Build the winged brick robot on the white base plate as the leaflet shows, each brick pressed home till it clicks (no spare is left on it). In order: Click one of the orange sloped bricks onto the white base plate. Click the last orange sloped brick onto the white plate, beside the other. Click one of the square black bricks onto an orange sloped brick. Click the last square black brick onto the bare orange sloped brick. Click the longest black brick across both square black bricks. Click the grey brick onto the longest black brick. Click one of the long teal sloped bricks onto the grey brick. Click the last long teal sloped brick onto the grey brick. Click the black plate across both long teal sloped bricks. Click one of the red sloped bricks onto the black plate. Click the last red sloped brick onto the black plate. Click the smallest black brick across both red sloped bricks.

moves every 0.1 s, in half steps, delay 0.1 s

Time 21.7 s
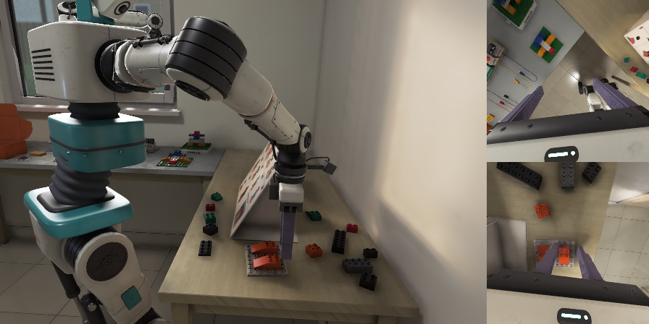C516 R534601404500600500486500401048e491501353 L408520586500600500572500431128e338454558

R615498473500534500500
R615504473500536500500
R615510473500536500500
R611518473500534498500
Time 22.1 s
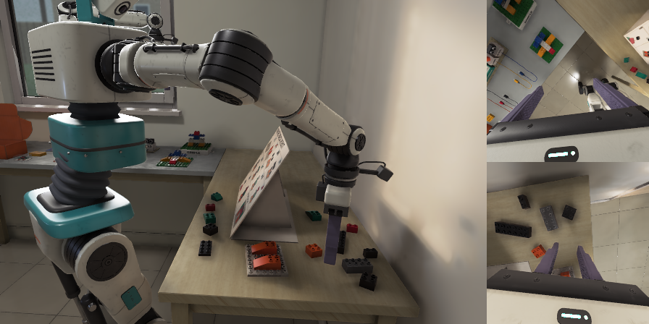C516 R560602399499600501460500408048e502502363 L408520586500600500572500431128e338454558

R592532478497526496500
R568540483498518498500
R537528489498510498500
R511512494
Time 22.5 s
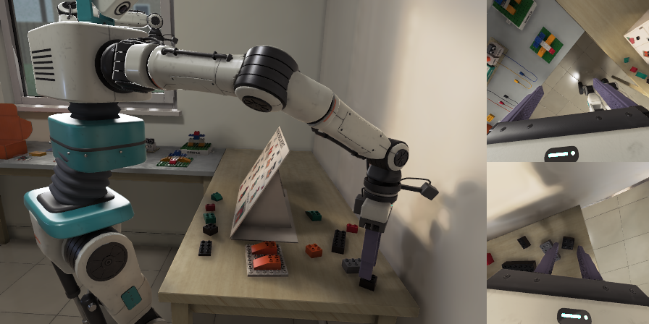C516 R575608395499600500447500415048e512506375 L408520586500600500572500431128e338454558

R502502498
hold
R500502500
R500514500
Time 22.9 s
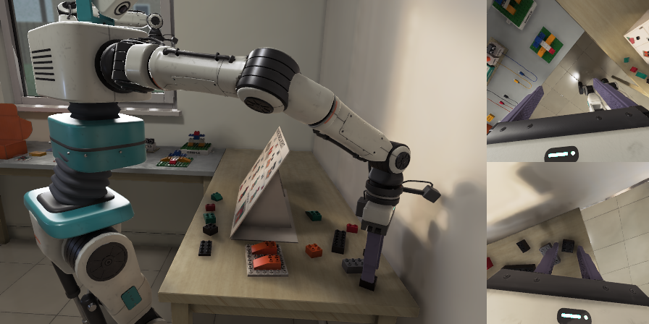C516 R575608395500600500447500415048e512506375 L408520586500600500572500431128e338454558

R498526500
R498526500500502500500
R500522500500502500460
R500512500500500500460
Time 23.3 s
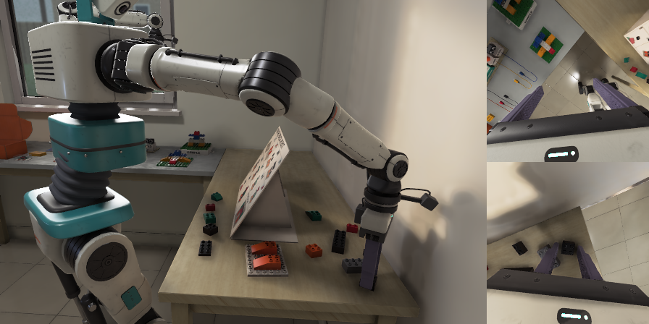C516 R575613395500600500446500416048e513508377 L408520586500600500572500431128e338454558

R500506500500500500460
hold
R500500500500500500469
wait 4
R494474501500494500500
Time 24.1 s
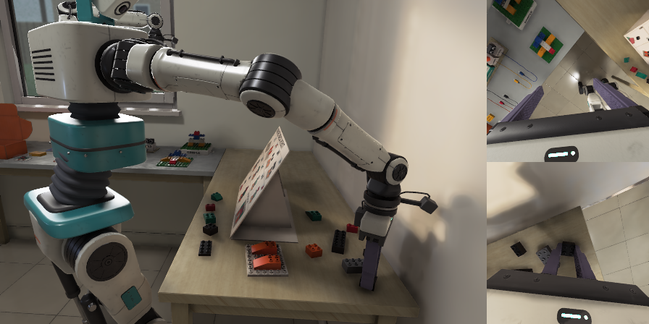C516 R575614395500600500446500416031e513508377 L408520586500600500572500431128e338454558

R482450504502488500500
R451444512502480500500
R418454519500470500500
R396466526500466500500
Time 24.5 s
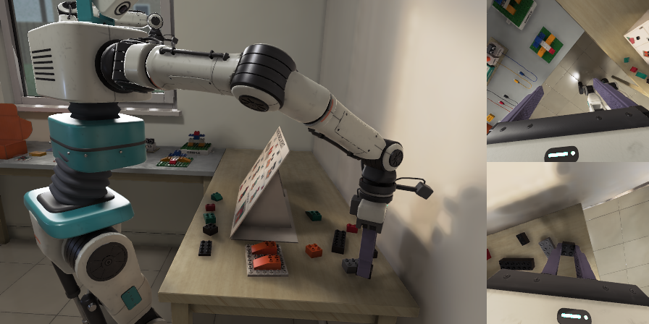C516 R567605397501600500457500410031e505503365 L408520586500600500572500431128e338454558

R389478527500464502500e444490445
R387490527500464502500e449496452
R387496529500464502500e454496460
R389502529500464502500e464492470
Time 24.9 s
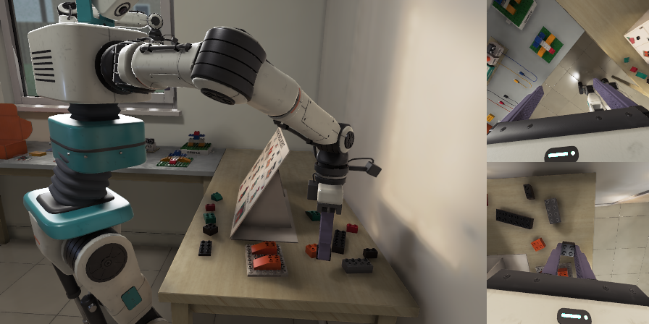C516 R543600403502600500482500402031e493501354 L408520586500600500572500431128e338455557

R396510526501468504500e473494477
R420524519501476504500
R449532513500486502500
R476522505
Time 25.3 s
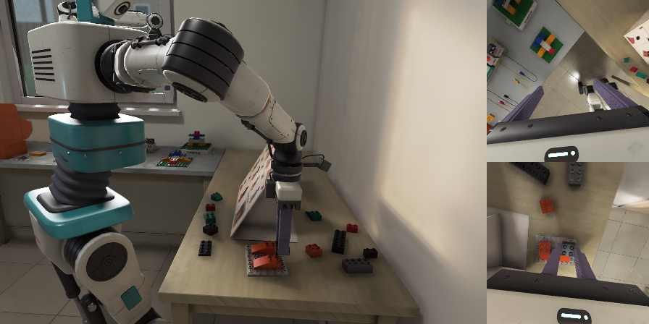C516 R524604408501600500503500400031e490500352 L408520586500600500572500431128e338454558

R492508501
hold
hold
hold
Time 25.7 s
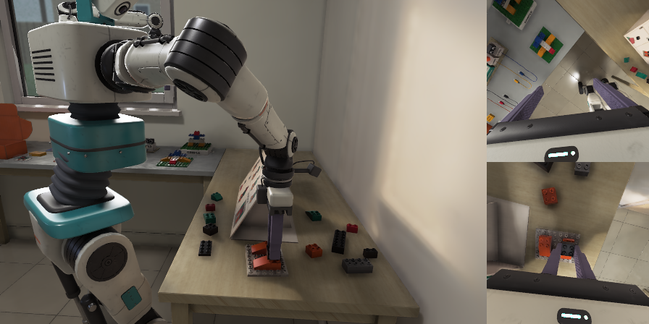C516 R522606408500600500504500400031e490500352 L408520586500600500572500431128e338454558

hold
R502504502
R502508502498500500500
R502512500
R500516500
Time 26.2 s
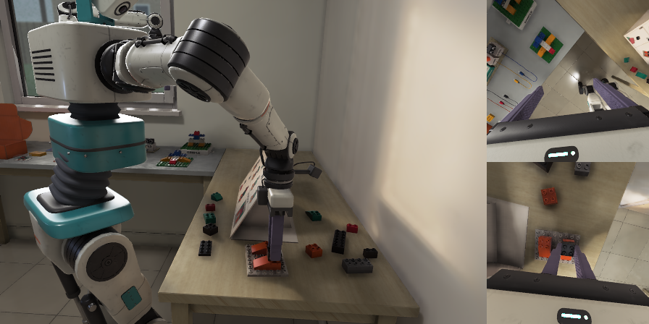C516 R522607408500600499504499400031e491500353 L408520586500600500572500431128e338454558

R500522500
R500528500
R500526498
hold
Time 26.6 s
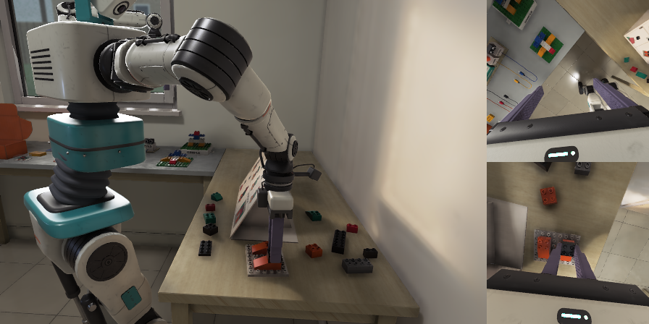C516 R522608408501600499504499400031e492500353 L407520586500600500572500431128e338454558

hold
hold
R500514498
R500504498500500502510
R498502500500500502509
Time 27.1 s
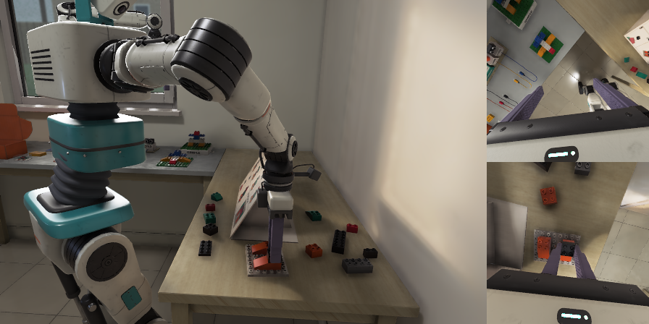C516 R522608408501600499504499400031e492500353 L408520586500600500572500431128e338454558

R498502500
hold
hold
hold
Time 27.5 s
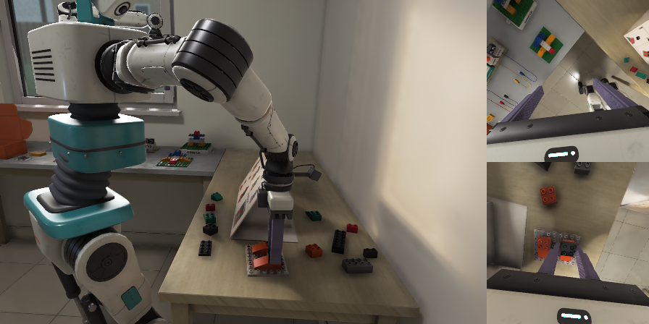C516 R522608408500600499504499400040e492500353 L408520586500600500572500431128e338454558

R500496500
R500478500500498500500
R498456502500494500514
R488436514497476504500
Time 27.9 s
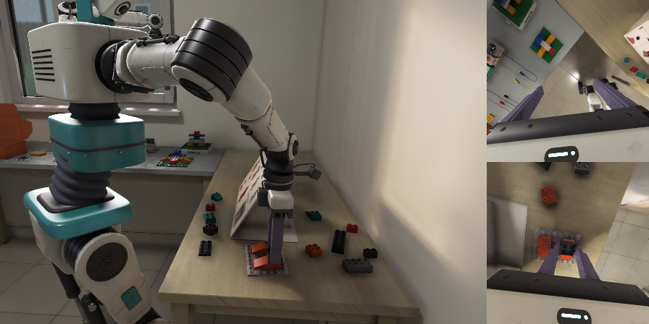C516 R522605408500600499506499400040e490500352 L408520586500600500572500431128e338454558

R473426528493456509500
R456438548491444511500
R440456564490438513500
R429474574492438515500
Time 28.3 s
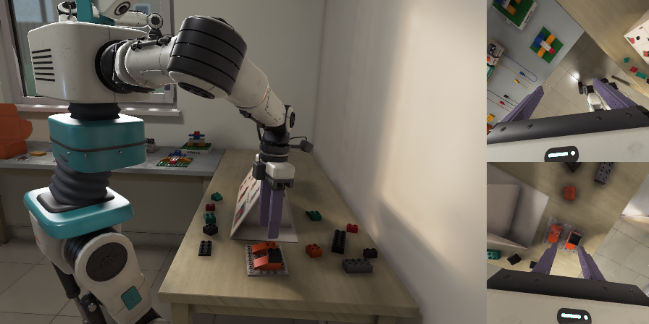C516 R515591416495600494538496408054e495500356 L408520586500600500572500431128e338454558

R428486578494440517500
R428496580496450517500
R428502580498464512500e571514592
R432516578499482506500e561514599
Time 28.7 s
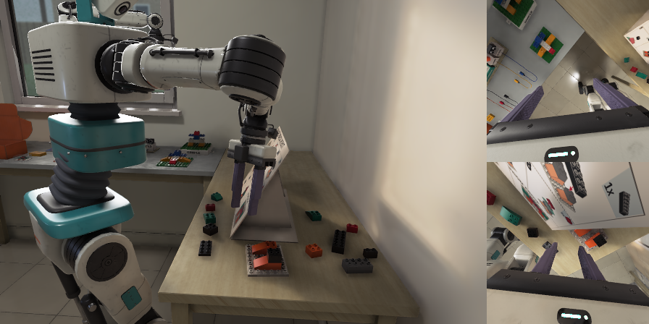C516 R499588433488598486573499431054e511504373 L408520586500600500572500431128e338454558

R435532573500494502500e551518598
R433552557e537528586
R434566539e524534576
R452570520
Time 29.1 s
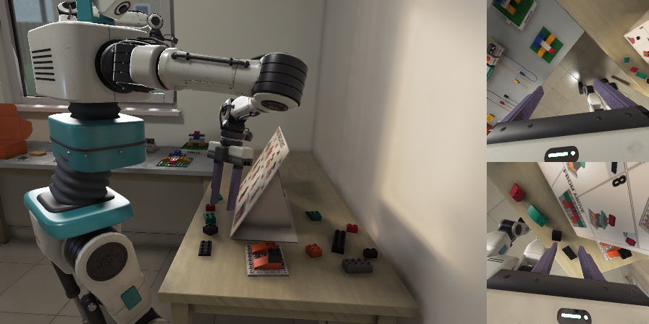C516 R484597447487598484576499435054e520510393 L408520586500600500572500431128e338454558

R473564510
R490540503
R498514500
hold
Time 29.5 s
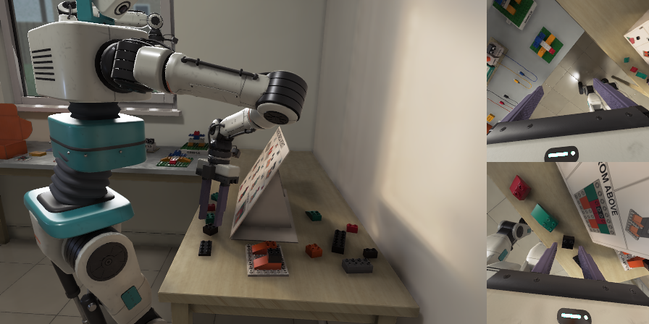C516 R479608449487598484576500435054e520514398 L408520586500600500572500431128e338454558

hold
R500512502
R500526502
R500528500
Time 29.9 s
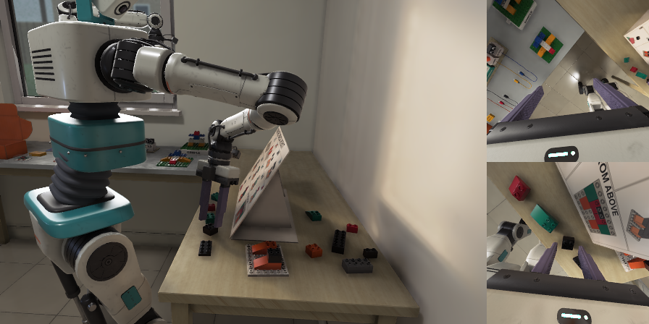C516 R479610450487598485576500435054e520515399 L408520586500600500572500431128e338454558

R500520500500500500460
R500512500500502500460
R500506500500502500460
hold
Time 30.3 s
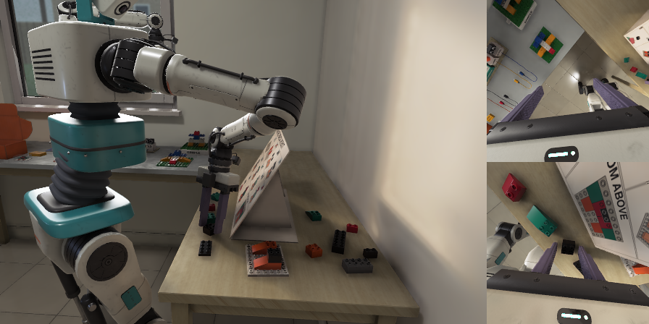C516 R479614450487598485576500435054e520517399 L408520586500600500572500431128e338454558

hold
R500500500500500500465
hold
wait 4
R500474500500512502500
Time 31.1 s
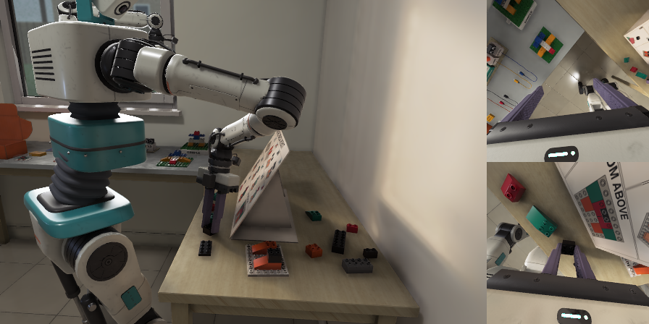C516 R479614450487598485576500435031e520517399 L408520586500600500572500431128e338454558

R504448499499530504500
R513436494497552506500
R527434488495570507500
R541442476493580507500
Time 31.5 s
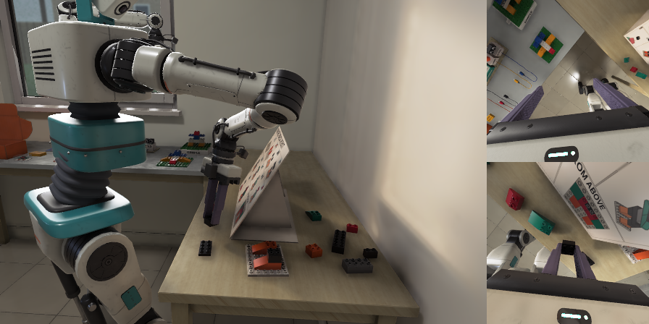C516 R481603449480597488553501415031e518510388 L408520586500600500572500431128e338454558

R550456465491580507500
R546466452489580506500
R536470439488580504500
R525476430488578500500
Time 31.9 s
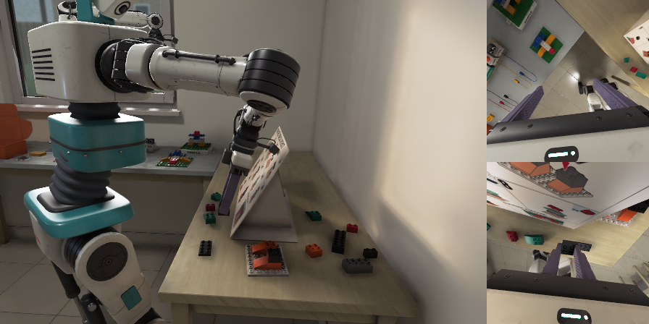C516 R491593440471596497495496400031e507503368 L408520586500600500572500431128e338454558

R521482429488578498500
R536494439489578495500e429482433 Le500500500
R556506452491578493500e443490453
R573520474494580489500e466496474
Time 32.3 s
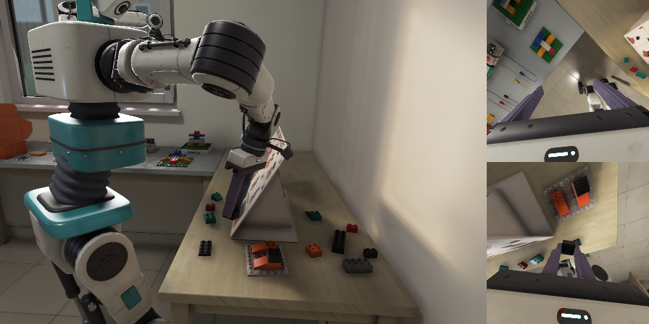C516 R498590426474596507439489422031e492499353 L408520586500600500572500431128e338454558

R582530491496582486500
R581538503500582486500
R573544507504578487500
R553548505505558489500
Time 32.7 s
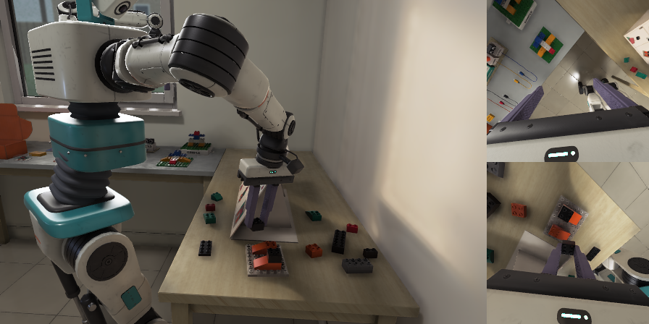C516 R515597424491598517404496472031e491499353 L408520586500600500572500431128e338454558

R533546504505536493500
R514530502503518496500
hold
hold
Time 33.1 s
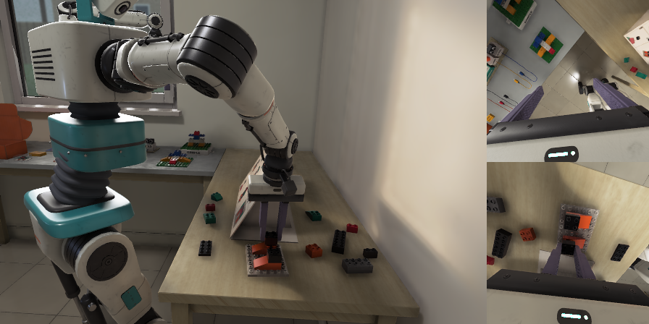C516 R522605425499598521400500496031e493499354 L408520586500600500572500431128e338454558

hold
hold
R502504500
R502508502498500502500
R500512502
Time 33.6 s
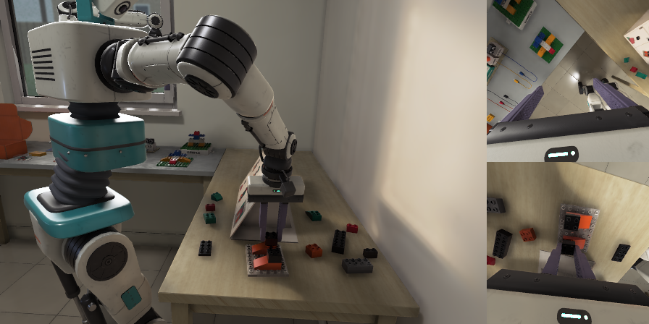C516 R522606425499598520400500496031e494499355 L408520586500600500572500431128e338454558

R500514500
R500520500
R500530500
R498526500
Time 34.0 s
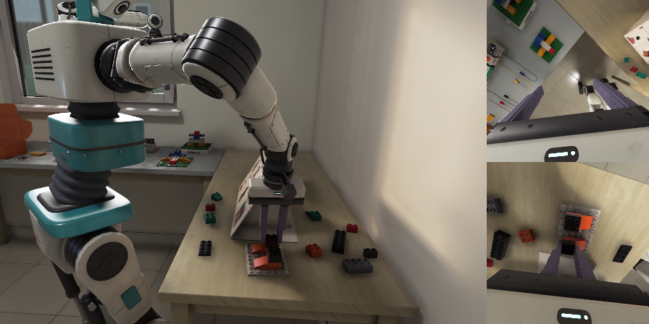C516 R522607425499598520400500496031e495500356 L407520586500600500572500431128e338454558

hold
hold
hold
R500514498
